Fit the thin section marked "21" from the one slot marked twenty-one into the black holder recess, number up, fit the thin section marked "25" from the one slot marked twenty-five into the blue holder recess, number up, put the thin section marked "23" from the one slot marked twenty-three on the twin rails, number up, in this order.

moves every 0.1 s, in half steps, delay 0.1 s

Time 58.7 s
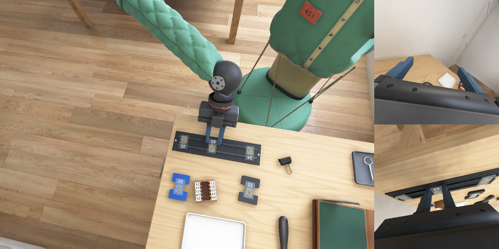C570 R512666293489582444598500480026e437598417 L584608204410507458457482588110e755609263

hold
hold
R502492504500500500504
R503484508
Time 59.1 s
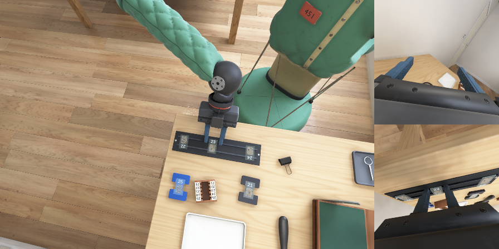C570 R512666293489582444598500480035e437598417 L584608204410507458457482588110e755609263

R503470512500500500508
R502456520
R505444530500500500504
R506436538
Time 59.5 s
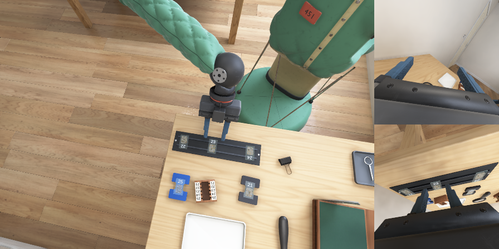C570 R513659296489582444598500480047e437595420 L584608204410507458457482588110e755608263

R508440539500500500503e501468532
R508448537e503472528
R507456531e502476524
R504466526
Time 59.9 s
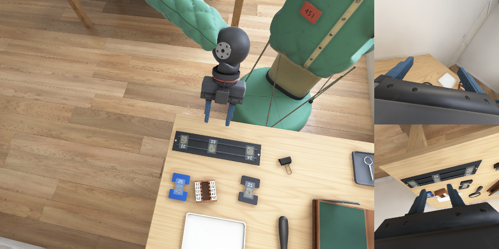C570 R514647304489582444598500480050e437588427 L584608204410507458457482588110e755608263

R502480518
R501490510
hold
hold
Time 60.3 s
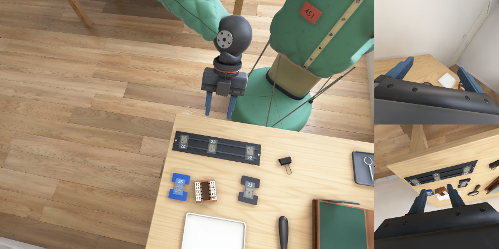C570 R515644307488582444598500480050e438586431 L584608204410507458457482588110e755609262

hold
R500498502
hold
hold
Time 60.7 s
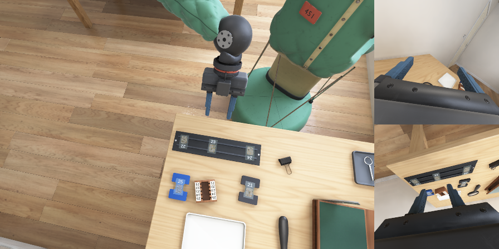C570 R515644307488582444598500480050e438586431 L584608204410507458457482588110e755608262

hold
hold
hold
hold
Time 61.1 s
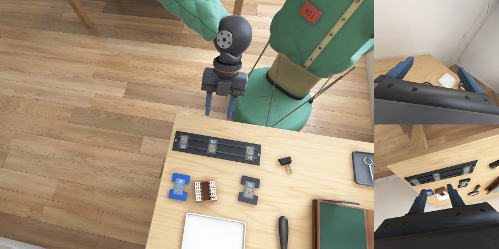C570 R515644307488582444598500480050e438586431 L584608204410507458457482588110e755608263

done
